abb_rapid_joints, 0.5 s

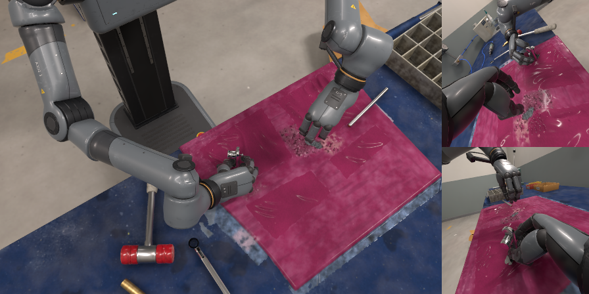R joints 43 23 -22 75 93 -82 -9, 575 -3 21, -56 46 -68, 57 82 8, 12, tips 17 31 123, 25 61 124, 6 59 124, -14 43 57. L joints 66 67 -59 94 109 -60 -35, 618 181 83, -1 0 -100, -34 94 0, 25, tips 17 -26 124, 25 -68 125, 6 -68 124, -13 -40 67. Torso joints 630. Camera 873 -242 862, -38 24 -89, 54 84 0
T_ROB_R: MoveAbsJ [42.8,22.8,-22.0,75.1,92.6,-81.6,-9.2], vmax, fine, tool0;
T_ROB_R: g_MoveTo 12.1;
T_ROB_R: Set_thumb [17.0,31.2,122.9];
T_ROB_R: Set_index [24.7,60.7,124.5];
T_ROB_R: Set_middle [5.6,58.9,124.3];
T_ROB_R: Set_ring [-13.5,42.7,57.1];
T_ROB_L: MoveAbsJ [65.9,67.4,-59.3,94.2,109.5,-60.4,-35.0], vmax, fine, tool0;
T_ROB_L: g_MoveTo 25.0;
T_ROB_L: Set_thumb [16.7,-26.2,123.6];
T_ROB_L: Set_index [25.4,-67.9,125.0];
T_ROB_L: Set_middle [5.6,-67.6,124.5];
T_ROB_L: Set_ring [-13.1,-40.0,66.8];
Set_torso [630.1];

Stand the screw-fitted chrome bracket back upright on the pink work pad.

T_ROB_R: MoveAbsJ [42.9,22.8,-22.1,75.0,92.5,-81.6,-9.2], vmax, fine, tool0;
T_ROB_R: g_MoveTo 28.0;
T_ROB_R: Set_thumb [17.0,24.2,122.9];
T_ROB_R: Set_index [25.6,68.7,125.1];
T_ROB_R: Set_middle [5.6,68.9,124.8];
T_ROB_R: Set_ring [-13.4,40.8,66.0];
T_ROB_L: g_MoveTo 25.1;
T_ROB_L: Set_thumb [16.8,-26.2,123.6];
T_ROB_L: Set_middle [5.6,-67.7,124.4];
T_ROB_L: Set_ring [-13.2,-39.9,66.8];
